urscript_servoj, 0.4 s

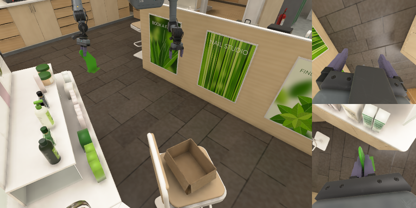R joints 50 107 -87 111 -38 -15 -46, 284 -640 231, 25 -23 -94, -68 -73 0, 9. L joints 7 -1 -18 100 3 -107 16, 448 120 161, 0 0 -100, 0 -100 0, 94. Torso joints 645. Base. Camera 1784 -553 933, -70 25 -67, 34 94 0
servoj([0.8657, 1.8760, -1.5136, 1.9296, -0.6697, -0.2649, -0.8044]) # right
rq_move(230) # right
servoj([0.1202, -0.0245, -0.3172, 1.7423, 0.0470, -1.8646, 0.2729]) # left
rq_move(0) # left
set_torso([0.645])
set_base([0.000, 0.000, 0.0000])

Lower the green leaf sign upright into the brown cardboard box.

servoj([0.8616, 1.7618, -1.4113, 1.8906, -0.7198, -0.2279, -1.0412]) # right
rq_move(255) # right
